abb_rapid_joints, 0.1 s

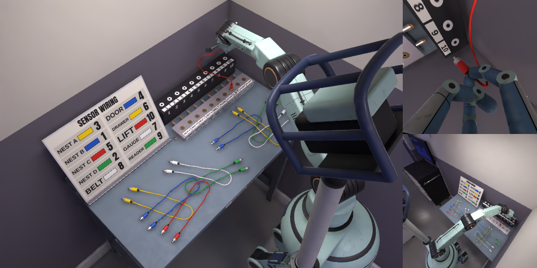R joints 18 48 54 -29 40 49, 717 -327 198, 41 -50 -77, 51 -57 64, 14, tips 0 28 102, 9 2 143, -7 3 143. Torso joints 287. Base. Camera -89 673 1240, 41 -43 -80, -72 -70 0
MoveAbsJ [18.1,48.2,54.0,-29.4,40.0,48.7], vmax, fine, tool0;
g_MoveTo 13.8;
Set_thumb [0.0,28.3,102.1];
Set_index [8.6,2.2,143.1];
Set_middle [-6.9,2.8,142.7];
Set_torso [286.8];
Set_base [0.0,0.0,0.0];

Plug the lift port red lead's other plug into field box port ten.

MoveAbsJ [18.1,50.8,57.0,-46.8,30.9,66.0], vmax, fine, tool0;
g_MoveTo 0.0;
Set_thumb [0.0,28.2,102.2];
Set_index [-2.8,2.9,137.8];
Set_middle [4.1,1.3,137.2];
